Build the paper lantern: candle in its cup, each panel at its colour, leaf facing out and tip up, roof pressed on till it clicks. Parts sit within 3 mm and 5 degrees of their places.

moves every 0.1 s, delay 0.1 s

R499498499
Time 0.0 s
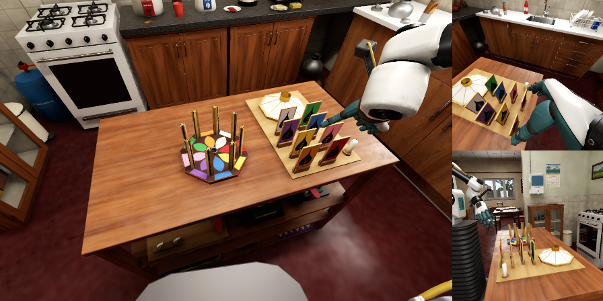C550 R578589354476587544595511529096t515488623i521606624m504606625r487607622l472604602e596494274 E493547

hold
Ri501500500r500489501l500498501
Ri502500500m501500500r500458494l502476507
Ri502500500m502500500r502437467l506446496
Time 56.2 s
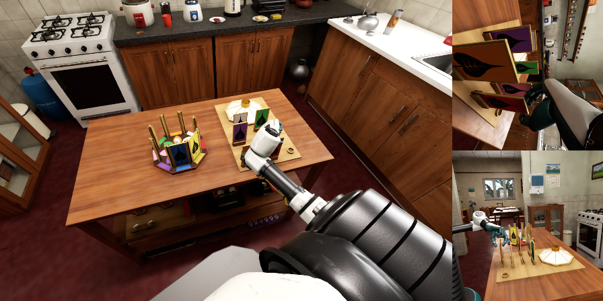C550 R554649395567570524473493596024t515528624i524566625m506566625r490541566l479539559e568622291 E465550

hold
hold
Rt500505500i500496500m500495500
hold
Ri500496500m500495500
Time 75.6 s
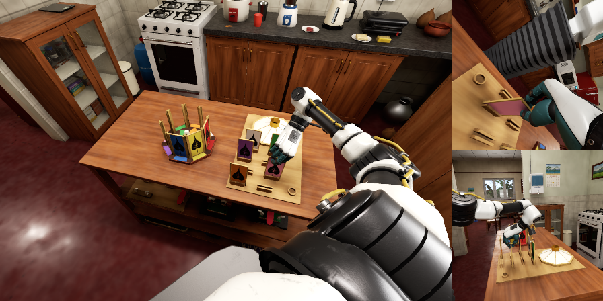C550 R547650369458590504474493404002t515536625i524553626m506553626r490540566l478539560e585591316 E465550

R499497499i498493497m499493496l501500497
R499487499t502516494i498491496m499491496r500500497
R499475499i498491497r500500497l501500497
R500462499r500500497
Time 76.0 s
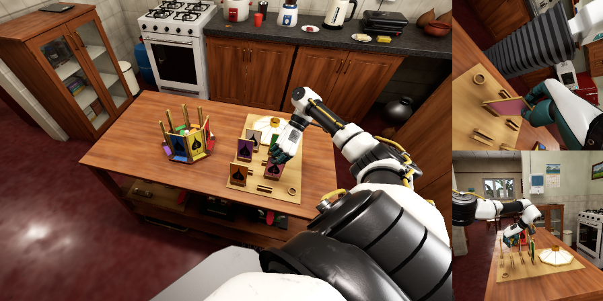C550 R547649369458590504474493404000t515538624i523553625m506554625r490540563l479539557e586590316 E465550

R500453499m500492496r500500497l500500498
R499448499r500501497l500500498
R498446499
R496449500500501500500t501516494r500501498l500501498
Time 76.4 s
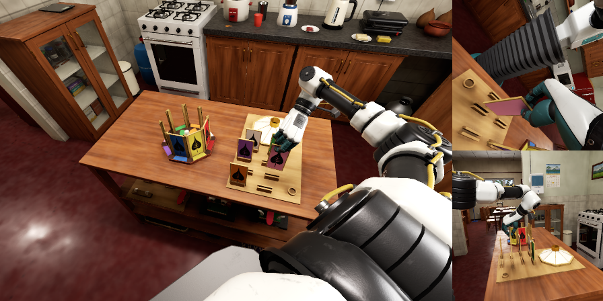C550 R547630369458591505474493404000t515538624i523553625m506553625r490540559l479539554e593575318 E465550

R491454502500503501500
R479468507500507501500
R467482511500511500500r499501499l500501499
R457493515500514500500
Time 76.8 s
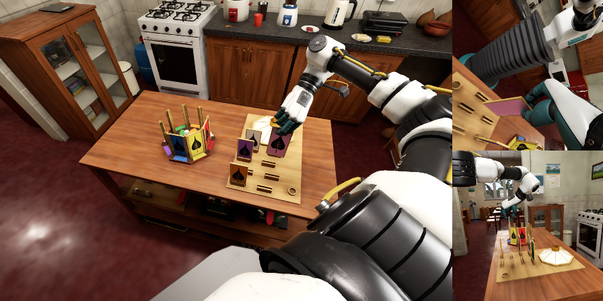C550 R543612371458591507469493405000t515538624i523553625m506553625r490541557l479540552e595563319 E465550

R451498519500516500500
R448500520500516500500r500501499l500501499
R448500519500516499500
R447499518501517499500
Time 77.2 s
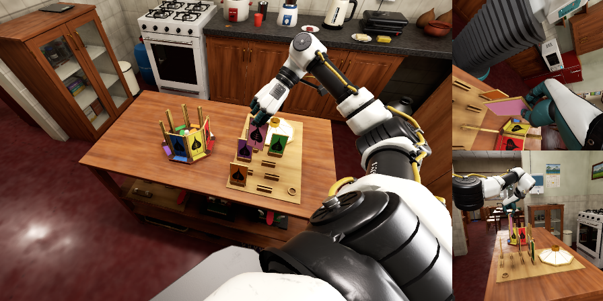C550 R524611379461591516449493414000t515538624i523553625m506553625r490542556l478541551e584581324 E465550

R447499518501517499500
R449499517500517500500
R448499516500518500500
R448499515500518500500
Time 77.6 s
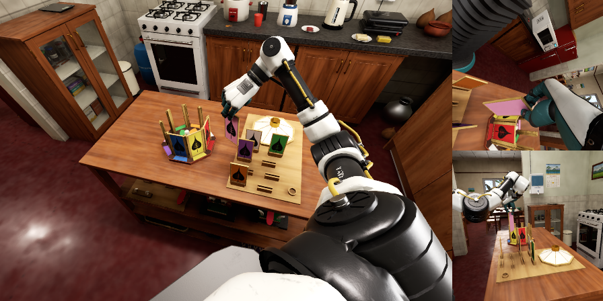C550 R502611388467591524430493429000t515538624i523553625m506553625r490542556l478542551e564594329 E465550

R447499515501518500500
R448500514501519499500
R448500512500519499500
R449499510500519500500
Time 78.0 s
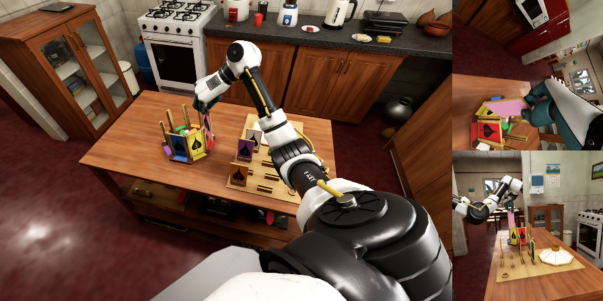C550 R480611395475592531413493451000t515538624i523553625m506553625r490542556l478542551e540602330 E465550

R450499509501519500500
R451500508502519500500
R452499507502519500500
R452499506501519500500
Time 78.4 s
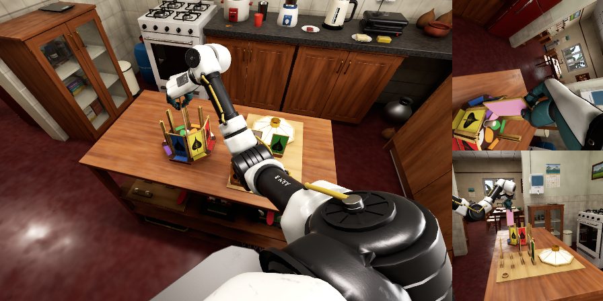C550 R459610400484592537403493476000t515538624i523553625m506553625r490542556l478542551e515603327 E465550

R452499505501519500500
R453500503502519500500
R456499502503518500500
R461499501503516500500
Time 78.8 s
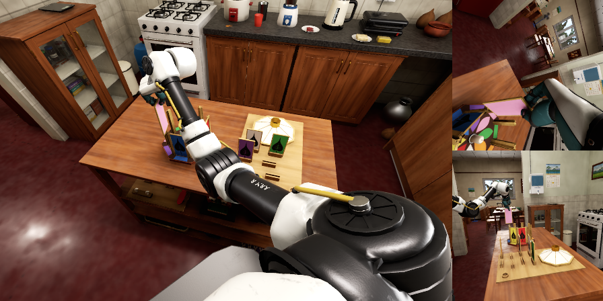C550 R438610403494591540400492504000t515538624i523553625m506553625r490542556l478542551e495599320 E465550

R468499500502513500500
R482500499501508500500
hold
hold
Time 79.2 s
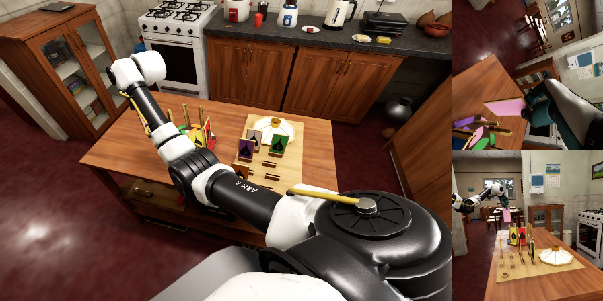C550 R425609404502591542403491522000t515538624i523553625m506553625r490542556l478542551e485593316 E465550

hold
hold
hold
R499499498 B503497500
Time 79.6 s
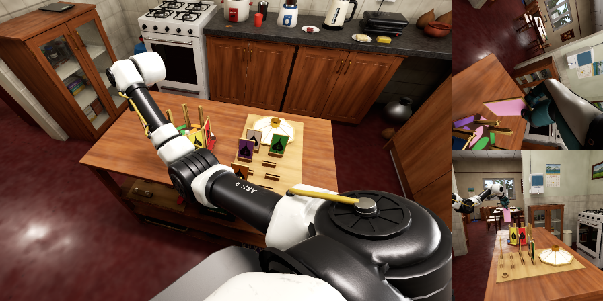C550 R425610404502590543403491523000t515538624i523553625m506553625r490542556l478542551e484593315 E465550

B510487500
B519474500
R503501505500500500500 B525464500
B527462499
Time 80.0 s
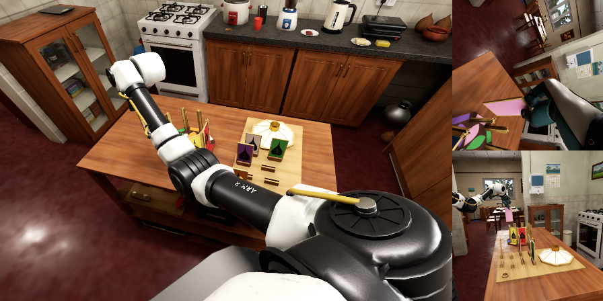C549 R426609405502590543403491523000t515538624i523553625m506553625r490542556l478542551e485593317 E465550

B525466499
B518476500
B507490500
hold
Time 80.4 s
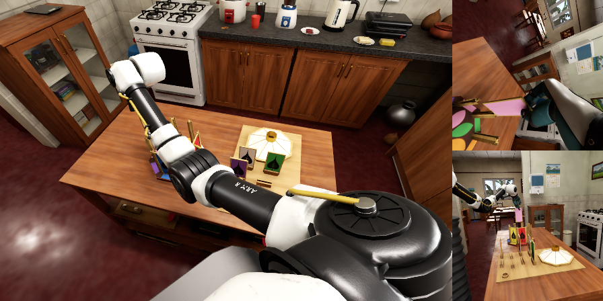C550 R425611402502591542403492523000t515538624i523553625m506553625r490542556l478542551e482593310 E465550

hold
hold
hold
hold
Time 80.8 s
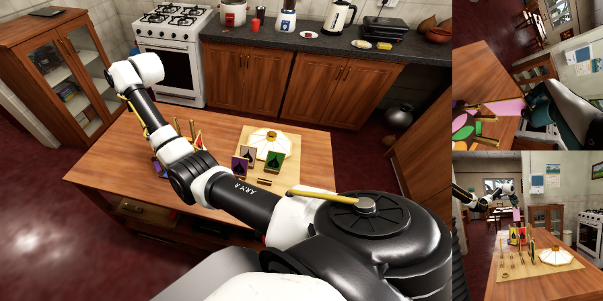C549 R425609404502590544403492523000t515538624i523553625m506553625r490542556l478542551e485594317 E465550

hold
hold
hold
hold
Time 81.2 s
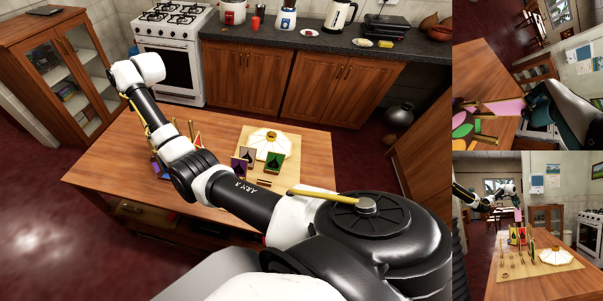C550 R425610404502590543403492523000t515538624i523553625m506553625r490542556l478542551e484593315 E465550

hold
R500501499500498500500
R500504499499497500500
R500503498499498500500i499493497r500501500
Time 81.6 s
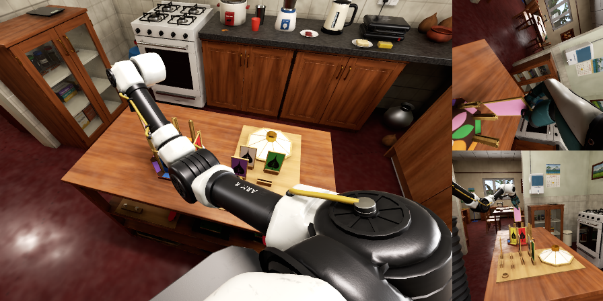C550 R425610404501590543403492521000t515538624i523553625m506553625r490542556l478542551e485594316 E465550

R499500498
R499499497500499500500
hold
R500498498
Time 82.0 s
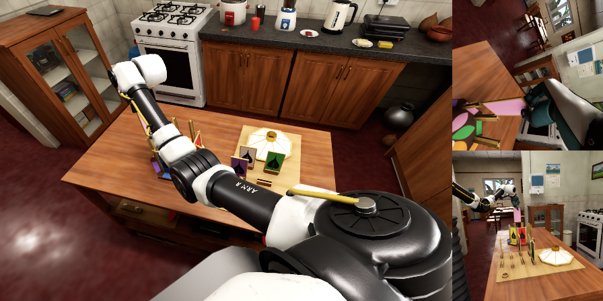C550 R425611403500591542402492519000t515538624i524553625m507553625r490543556l478542551e485594316 E465550

hold
hold
R500498499
hold
R501497499
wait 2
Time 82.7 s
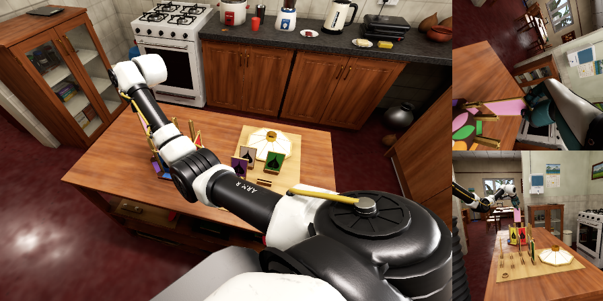C550 R425611404501591542402492519000t515538624i524553625m507553625r490543556l478542551e485594316 E465550

hold
R500499500501500500500
R500499502
R501499501501500499500
R500498500
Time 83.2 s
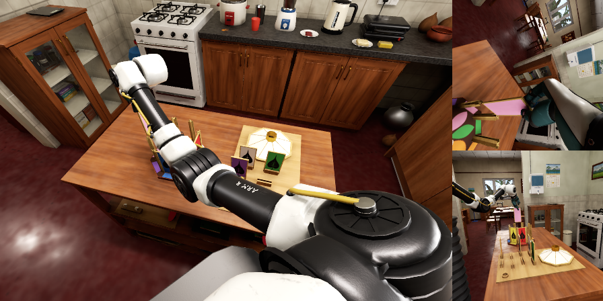C550 R425611405501590543402492519000t515538624i524553625m507553625r490543556l478542551e485593316 E465550

hold
hold
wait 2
R500499498
R500501498500501500500
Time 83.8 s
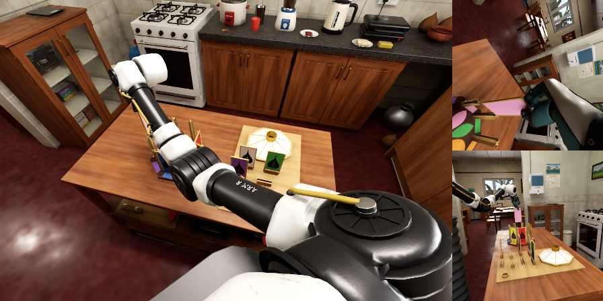C550 R426611405501590543402492519000t515538624i524553625m507553625r490543556l478542551e485593316 E465550

R500502499
R499503499
R499503499
R500503498
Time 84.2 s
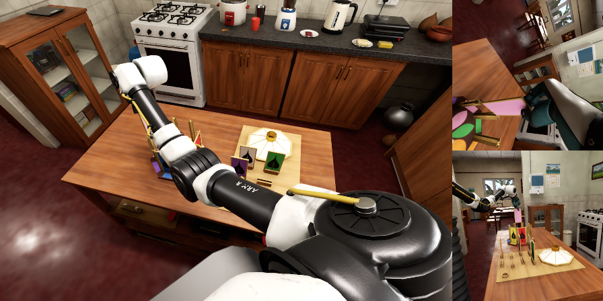C550 R425613405502590543402492520000t515538624i524553625m507553625r490543556l478542551e485594316 E465550

R500503498
R500503498
R500503498
Rt502515494m499492496
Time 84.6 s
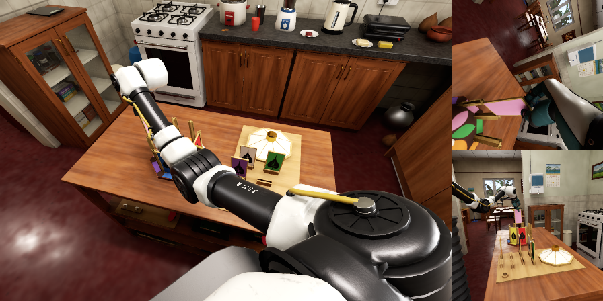C550 R425615405502590543402492520000t515538624i524553625m507553625r490543556l478542551e485594316 E465550

hold
hold
hold
R500510499
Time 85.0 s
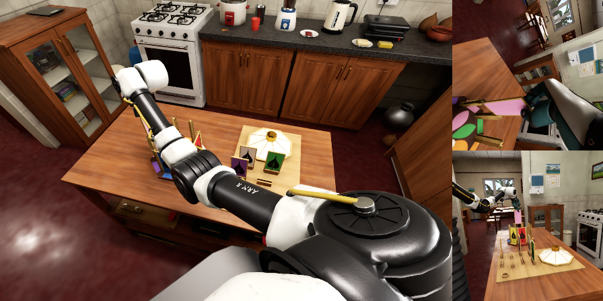C550 R425616405502590543402492520000t516538624i524553625m506553625r490543556l478542551e485595316 E465550

R500523499
R500534498
R500538499
R500541499
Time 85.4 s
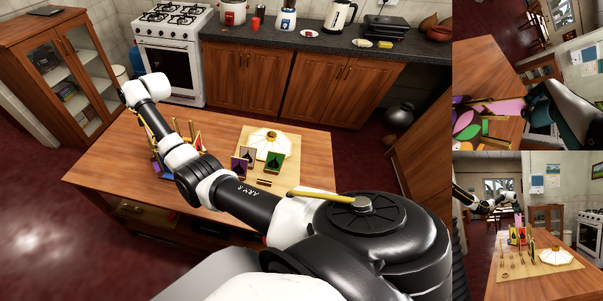C550 R425627405502590543402492520000t516538624i524553625m506553625r490543556l478542551e487597315 E465550

R499539499
R499535498
R500531498
R500521499
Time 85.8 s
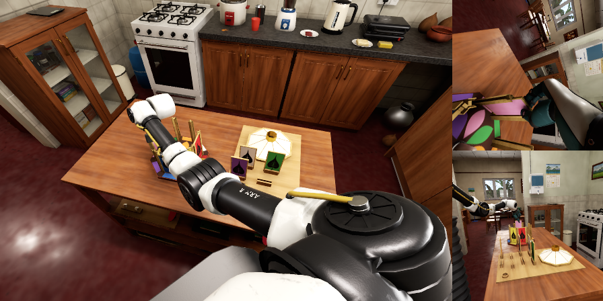C550 R425644405502590543402492520000t516538624i524553625m506553625r490543556l478542551e488600314 E465550

R500512499
R500504499
hold
hold
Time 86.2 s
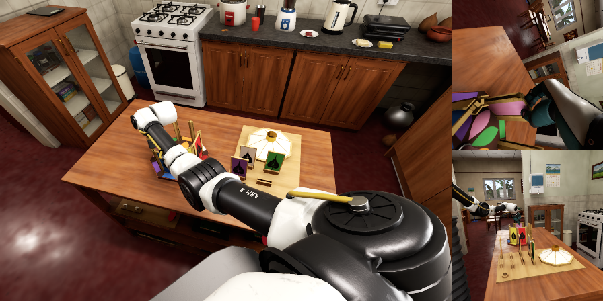C550 R425649405501590543402492520000t516538624i524553625m506553625r490543556l478542551e488600314 E465550

Rt501508498i499497499m500496498
R500499499t501500500i500499500m500499500
Rt500498500i500502500m500502500
R500497499t500496500i500504500m500504500
R500492498t500490500i501511499m500512500r500499502l500499501
R500485498t499490500i500512500m500512500r500497503l501497503
R501477497500499500500t499495500m500508500r500499505l500499504
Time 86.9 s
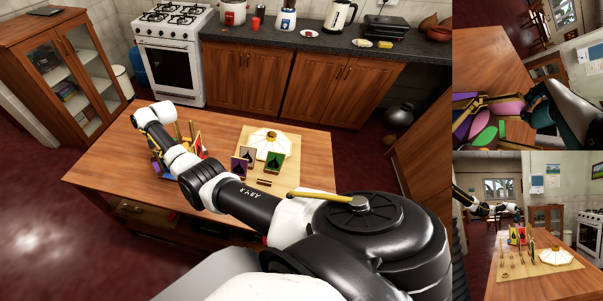C550 R425648405502590543402492520010t516533624i524557625m507558625r490543556l478542551e489600314 E465550

R502471498i499504500r500499504l500499503
R507472497500496500500i499500500l501499506
R514477496501492500500r500500502
R523486495501488501500r500500502
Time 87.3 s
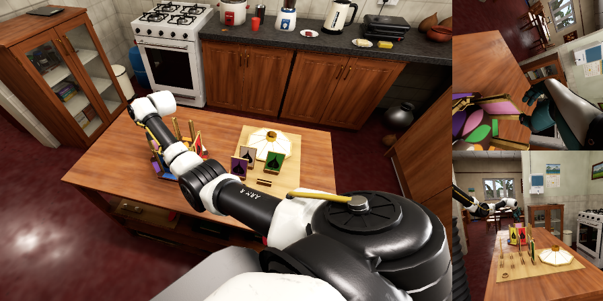C550 R427638405500590543402492517024t515527624i524566625m507566625r490541561l478539556e489601314 E465550

R530495493500485501500r500500502
R534499491501483501500r500500502
R534501490501482501500r500500502
R534501488501481501500r500500502
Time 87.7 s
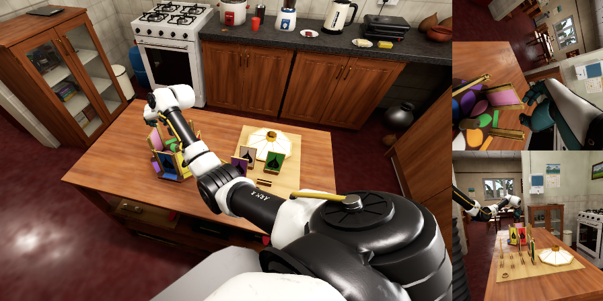C550 R438635402490589544401491496023t515528624i523566625m507566625r490541564l479539559e500608315 E465550

R534500487501481501500
R536501487501482501500
R537501487501482501500
R537500486502482501500
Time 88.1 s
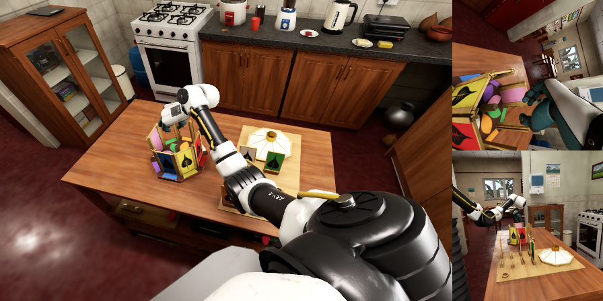C550 R452636397477588541405490469023t515528624i523565625m507566625r490541566l479539559e516613317 E465550

R537500485502482501500
R537499484501482501500
R537499484501482501500
R537499484501482501500
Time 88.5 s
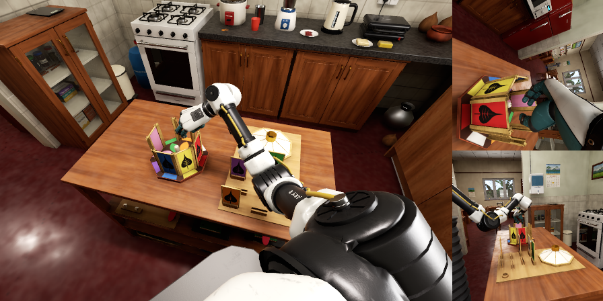C550 R468636391465586536417490445023t515528624i523565625m507566625r490541566l479539559e534614319 E465550

R539499483502482501500
R539498483502482502500
R539497482501482502500
R540497482501482501500
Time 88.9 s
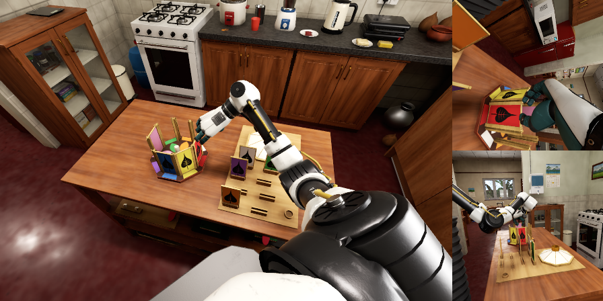C550 R484636384455585528435491424023t515528624i523565625m507566625r490541566l479539559e551610320 E465550

R540497481502482501500
R539496481502483502500
R538496481501483502500
R534497483501485501500
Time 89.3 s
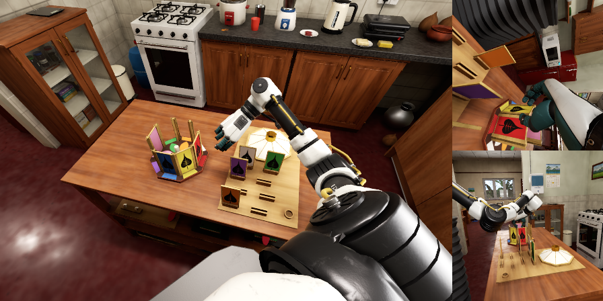C550 R500635375447583518457492410023t515528624i523565625m507566625r490541566l479539559e567603320 E465550

R527497487501488501500
R515497492501493500500
R505498497500497500500
hold
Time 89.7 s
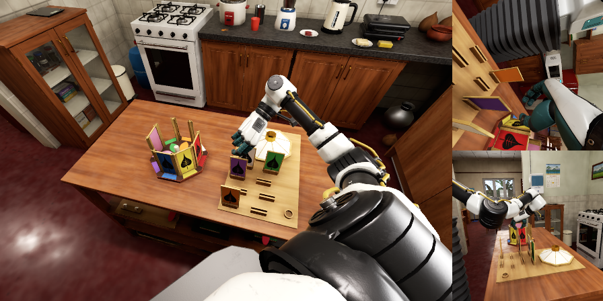C550 R511634370443581510474493404023t515528624i523565625m507566625r490541566l479539559e576597319 E465550

hold
hold
hold
R499499499
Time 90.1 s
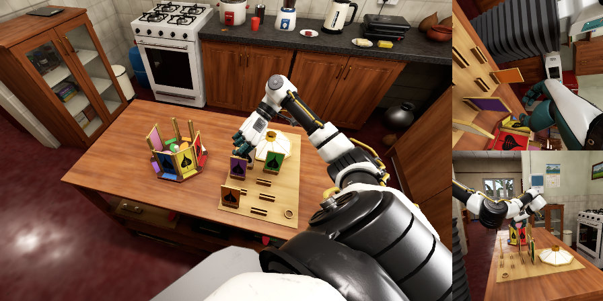C550 R512634370443582509475493404023t515528624i523565625m507566625r490541566l479539559e576598319 E465550

hold
hold
R499499499
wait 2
R499511499
R499523499
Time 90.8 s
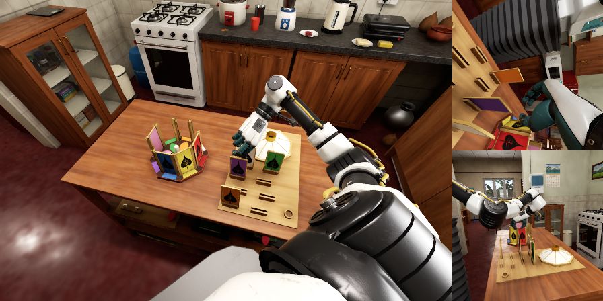C550 R511635370443582509475493404023t515528624i523565625m507566625r490541566l479539559e576598319 E465550

R499528499500501499500
R499527499
R499523499
R499516499
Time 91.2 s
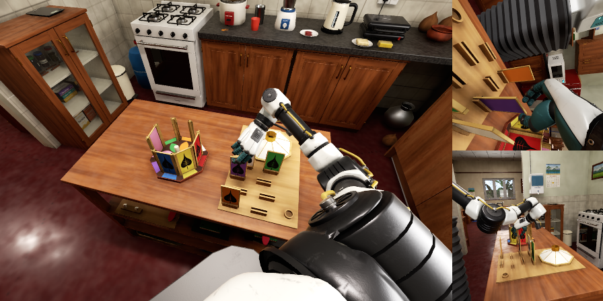C550 R511647370443582509474493404023t515528624i523565625m507566625r490541566l479539559e571603317 E465550

R500508499
R500501499
hold
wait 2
Rt500504500i500496500m500496500
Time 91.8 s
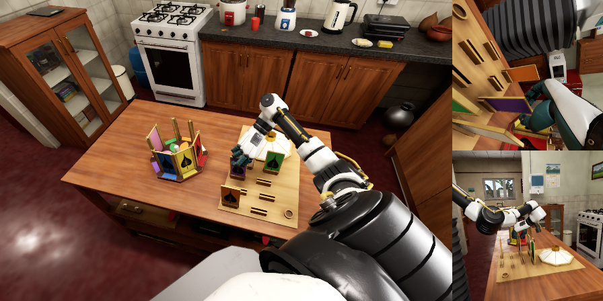C550 R511651370443582509474493404023t515528624i523565625m507566625r490541566l479539559e569606316 E465550

hold
Ri500496500m500496500
Rt500503500i500495500m500496500
Rt500503500m500496500
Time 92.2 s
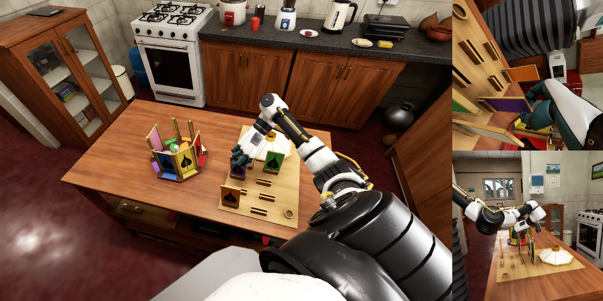C550 R511651370443582509474493404015t515531624i524561625m507562625r490541566l479539559e569606316 E465550

Rt500503500i500495500m500495500
Rt500503500i500495500m500495500
Rt500503500i500495500m500495500
Rt500503500i500495500m500495500
